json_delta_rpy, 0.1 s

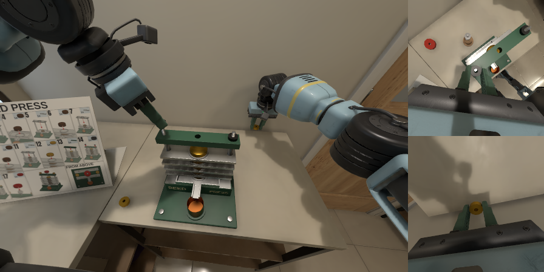R 720 -191 58, 13 0 -99, 0 100 0, 28. L 444 133 269, 25 -29 -92, -77 -64 0, 23. Base. Head 5 42. Camera 200 7 450, 74 7 -67, 9 -100 0

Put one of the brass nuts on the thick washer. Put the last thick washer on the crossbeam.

{"right": {"grip": 0.17}, "left": {"position": {"x": -0.1, "y": 0.2, "z": -0.3}, "grip": 0.11}}
